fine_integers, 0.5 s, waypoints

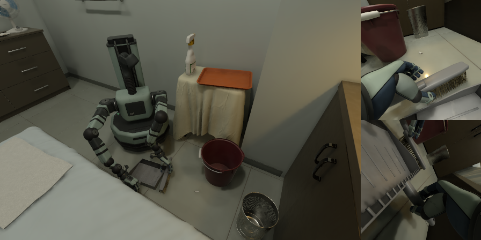R 591 -89 44, 28 7 -96, 51 83 21, 16, tips 13 21 104, 18 50 106, 5 50 105, -10 51 102. L 534 138 74, 51 -25 -82, -44 -90 0, 54, tips 13 -6 104, 18 -73 105, 3 -73 106, -11 -73 102. Camera 1292 123 1191, -75 15 -64, 23 97 -5
59140,-8945,4359,8115,27639,2112,1583,1290,2133,10406,1850,4957,10568,484,4996,10539,-1034,5077,10190,53353,13770,7356,27988,-6582,8814,5411,1266,-594,10418,1804,-7265,10499,293,-7264,10557,-1062,-7251,10229

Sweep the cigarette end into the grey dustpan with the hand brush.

59144,-8940,4395,8072,27628,2154,123,1389,5933,8606,1616,2312,9084,348,3932,10026,-936,4577,9990,54091,13412,5985,27996,-6574,8830,5425,1273,-602,10420,1807,-7249,10499,290,-7261,10561,-1065,-7235,10228
